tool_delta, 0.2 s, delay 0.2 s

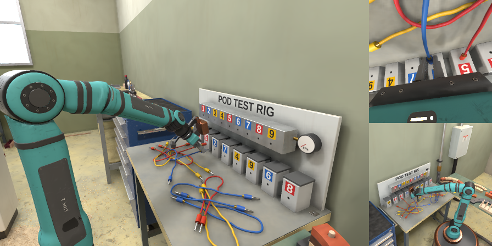R 79 421 955, 60 76 26, -40 0 92, 14. Camera 479, -1 28 96, 100 2 0

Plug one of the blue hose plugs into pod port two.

R494506521499500499487
